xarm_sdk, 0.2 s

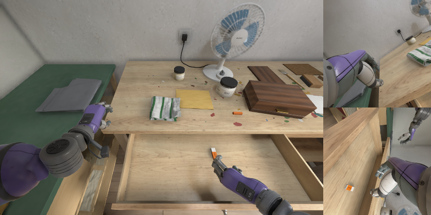R 277 -244 164, 75 -24 -61, 30 95 -1, 43, tips 15 18 124, 21 76 125, 4 76 125, -13 77 121. L 439 214 259, 56 0 -83, -83 0 -56, 31, tips 15 -23 125, 21 -70 125, 4 -70 125, -12 -71 121. Base. Head 0 49. Camera 143 0 652, 66 0 -75, 0 -100 0
right.set_servo_cartesian([276.9, -244.4, 163.8, -179.4, 52.1, 163.0])
right.set_gripper_position(383)
right.move_thumb(14.8, 17.7, 124.2)
right.move_index(20.7, 75.6, 125.4)
right.move_middle(4.4, 76.3, 125.1)
right.move_ring(-12.6, 76.6, 121.5)
left.set_servo_cartesian([439.3, 214.3, 258.5, -145.9, -0.1, -90.1])
left.set_gripper_position(278)
left.move_thumb(14.6, -23.5, 124.8)
left.move_index(20.8, -70.2, 125.4)
left.move_middle(4.0, -69.5, 125.3)
left.move_ring(-12.4, -70.5, 121.4)
base.move(0.0, 0.0, 0.0)
head.move(0.0, 48.8)

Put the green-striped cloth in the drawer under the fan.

right.set_servo_cartesian([312.8, -219.1, 174.4, -179.6, 45.8, 162.4])
right.set_gripper_position(384)
right.move_thumb(14.8, 17.4, 124.2)
right.move_index(20.8, 74.9, 125.4)
right.move_middle(4.4, 76.2, 125.1)
right.move_ring(-12.7, 77.2, 121.4)
left.set_servo_cartesian([439.4, 214.5, 258.6, -145.9, -0.1, -90.1])
left.set_gripper_position(280)
left.move_thumb(14.7, -23.3, 124.8)
left.move_index(20.5, -69.5, 125.4)
left.move_middle(4.1, -69.6, 125.3)
left.move_ring(-12.4, -70.6, 121.3)
